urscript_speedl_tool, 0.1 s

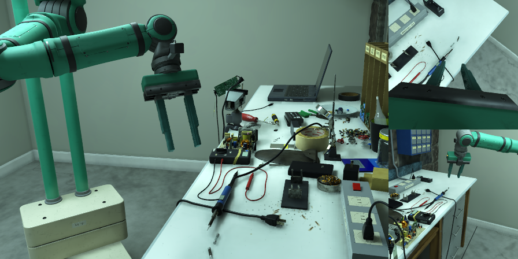R -37 283 824, 18 86 -47, -96 4 -29, 50. Camera 446, -1 29 96, 100 5 0

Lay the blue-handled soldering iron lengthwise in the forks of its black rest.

speedl(in_tool([-0.064, -0.135, 0.057, -0.40, 0.17, 0.63]), a=5)
rq_move(155)
